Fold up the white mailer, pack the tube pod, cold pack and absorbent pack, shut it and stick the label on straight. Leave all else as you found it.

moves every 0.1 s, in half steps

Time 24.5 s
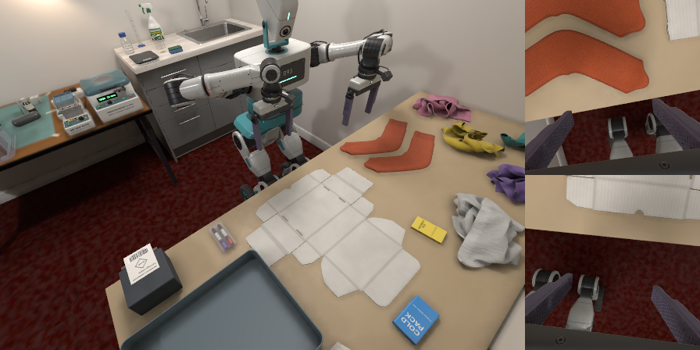C545 R500639432500600500417500444128e426583431 L587640463500600500417500444128e620591528

hold
R500496500 L500496500
R500486500e500486500 L500486500e500486500
R500474500e500472500 L500474500e500472500
R500464500e500462500 L500464500e500462500
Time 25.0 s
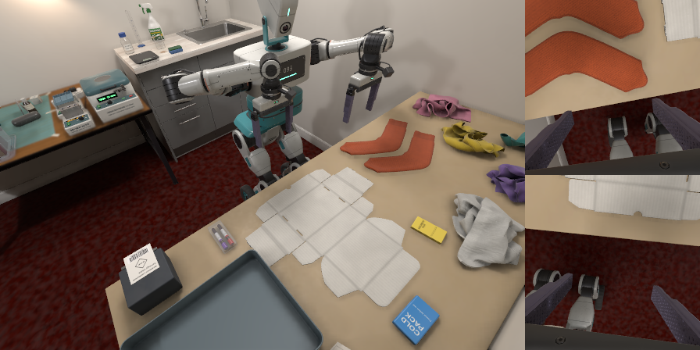C545 R500634432500600500417500444128e426579431 L587636463500600500417500444128e620588528

R500454500e500458500 L500454500e498458500
R500448500e502456500 L500448500e498456500
R500454500e500458500 L500454500e498458500
R500460500e500460500 L500460500e500460500
R500462500e500462500 L500462500e500460500
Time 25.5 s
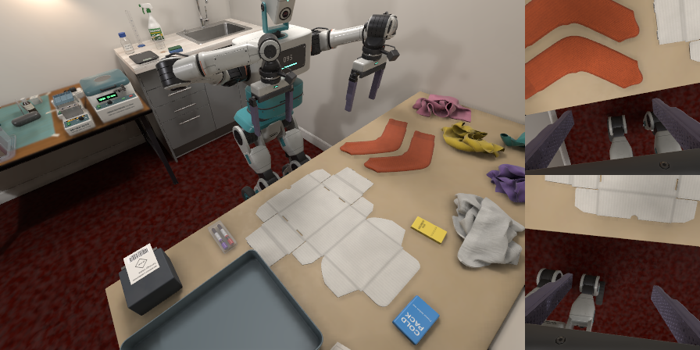C545 R500621431500600500418500443128e426568431 L587623463500600500417500444128e620576528

R500464500e500464500 L500464500e500462500
R500466500e500464500 L500466500e500464500
R500464500e500464500 L500464500e500464500
R500462500e500464500 L500462500e500464500
R500466500e500464500 L500466500e500466500
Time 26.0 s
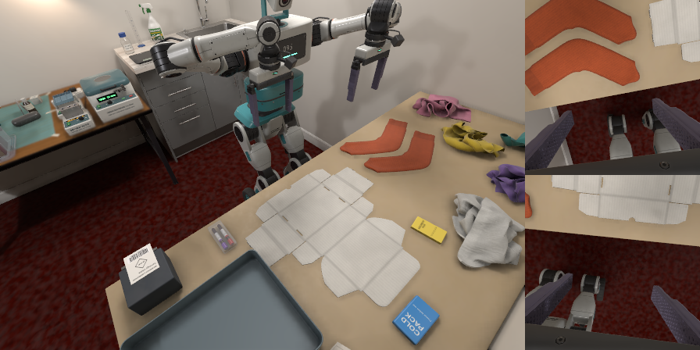C545 R500611431500600500417500444128e426557431 L587612463500600500417500444128e620565528

R500466500e500464500 L500466500e500464500
R500464500e500464500 L500464500e500464500
R500466500e500464500 L500464500e500464500
R500466500e500464500 L500466500e500466500
R500470500e499466498 L500472500e502468500
